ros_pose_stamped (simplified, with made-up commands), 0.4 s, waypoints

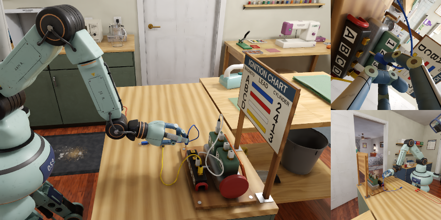R 614 -113 988, 95 -1 -31, 31 3 95, 18, tips 0 28 103, 11 -2 143, -11 -2 144. Base. Camera 452 -806 1514, 11 86 -50, 99 -13 -1
pose: {position: {x: 0.6135, y: -0.1130, z: 0.9882}, orientation: {x: 0.565, y: 0.579, z: 0.406, w: 0.425}}
gripper: {position: 0.0183}
thumb: {thumb_x: 0.0000, thumb_y: 0.0282, thumb_z: 0.1027}
index: {index_x: 0.0114, index_y: -0.0023, index_z: 0.1434}
middle: {middle_x: -0.0115, middle_y: -0.0020, middle_z: 0.1436}
base: {forward: 0.0000, left: 0.0000, turn_left: 0.000}

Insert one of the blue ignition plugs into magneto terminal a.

pose: {position: {x: 0.6368, y: -0.1161, z: 0.9759}, orientation: {x: 0.563, y: 0.549, z: 0.436, w: 0.438}}
gripper: {position: 0.0204}
thumb: {thumb_x: 0.0000, thumb_y: 0.0285, thumb_z: 0.1026}
index: {index_x: -0.0125, index_y: -0.0043, index_z: 0.1303}
middle: {middle_x: 0.0125, middle_y: -0.0041, middle_z: 0.1304}
base: {forward: 0.0000, left: 0.0001, turn_left: 0.000}
